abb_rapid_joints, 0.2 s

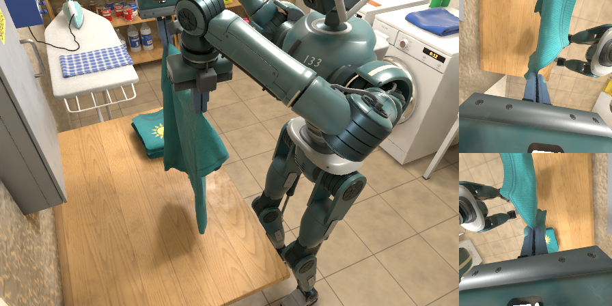R joints 147 32 -122 88 -38 89 -41, 427 -143 528, 1 17 -99, 100 -6 0, 2. L joints 118 34 -82 84 -61 106 -34, 447 132 518, -1 -19 -98, -100 4 0, 3. Torso joints 487. Base. Camera 641 690 928, -31 -67 -68, -91 42 0
T_ROB_R: MoveAbsJ [147.1,32.1,-121.6,88.5,-38.1,89.3,-41.1], vmax, fine, tool0;
T_ROB_R: g_MoveTo 2.4;
T_ROB_L: MoveAbsJ [117.8,34.1,-81.9,84.1,-61.0,105.8,-33.6], vmax, fine, tool0;
T_ROB_L: g_MoveTo 2.5;
Set_torso [486.5];
Set_base [0.0,0.0,0.0];

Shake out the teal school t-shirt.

T_ROB_R: MoveAbsJ [148.9,33.1,-122.8,91.2,-38.1,88.4,-36.6], vmax, fine, tool0;
T_ROB_R: g_MoveTo 0.0;
T_ROB_L: MoveAbsJ [117.3,33.2,-82.6,81.9,-61.0,104.5,-38.6], vmax, fine, tool0;
T_ROB_L: g_MoveTo 4.8;
Set_torso [488.2];
Set_base [0.1,-0.1,0.0];
